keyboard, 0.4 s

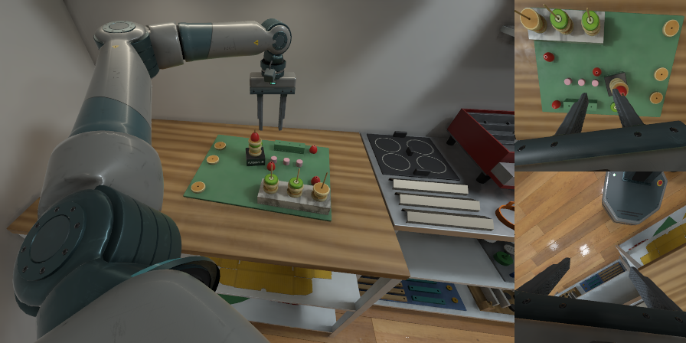R 463 341 19, 0 100 0, -68 0 73, 128. L 43 407 638, 0 100 -1, -100 0 1, 53. Base. Head 47 44. Camera 579, 0 70 72, 100 0 0

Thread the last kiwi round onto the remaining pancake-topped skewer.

L> a22 f55 w56
